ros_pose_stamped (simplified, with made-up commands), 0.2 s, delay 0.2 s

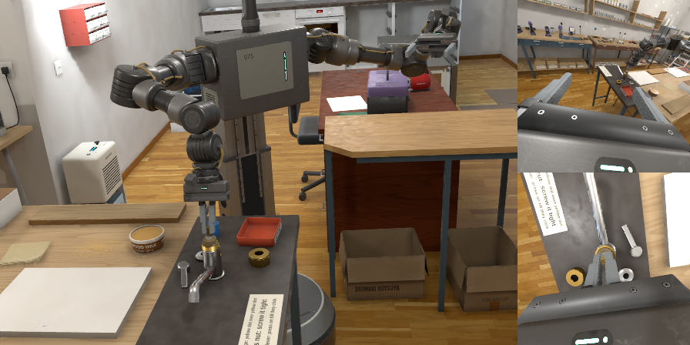R 599 -467 138, 26 -19 -95, -59 -81 0, 8. L 534 344 450, 44 -88 -17, -90 -44 -4, 110. Base. Camera 1802 -944 800, -82 43 -37, 49 87 -8
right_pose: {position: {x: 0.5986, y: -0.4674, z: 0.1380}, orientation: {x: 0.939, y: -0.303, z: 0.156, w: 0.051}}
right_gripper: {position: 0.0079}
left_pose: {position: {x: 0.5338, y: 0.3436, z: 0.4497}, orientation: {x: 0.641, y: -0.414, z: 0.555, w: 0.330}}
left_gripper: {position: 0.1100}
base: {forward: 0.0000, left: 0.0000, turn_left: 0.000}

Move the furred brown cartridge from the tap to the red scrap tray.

right_pose: {position: {x: 0.5983, y: -0.4676, z: 0.1635}, orientation: {x: 0.939, y: -0.303, z: 0.156, w: 0.051}}
right_gripper: {position: 0.0000}
left_pose: {position: {x: 0.5339, y: 0.3434, z: 0.4497}, orientation: {x: 0.641, y: -0.414, z: 0.555, w: 0.330}}
